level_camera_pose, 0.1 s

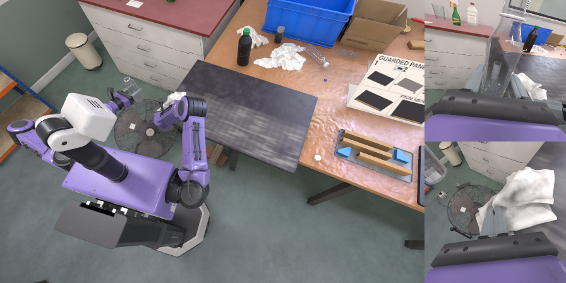R -329 969 691, -24 63 74, 95 0 31, 3. L -468 860 769, 55 14 83, 83 0 -55, 50. Base. Camera 1823, -3 90 44, 100 4 0
R418742423476563574595500531003 L383715442555514583583500445050 B500500500

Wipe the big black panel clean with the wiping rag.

R426743413475566571594500533000 L383715442555514583583500445044
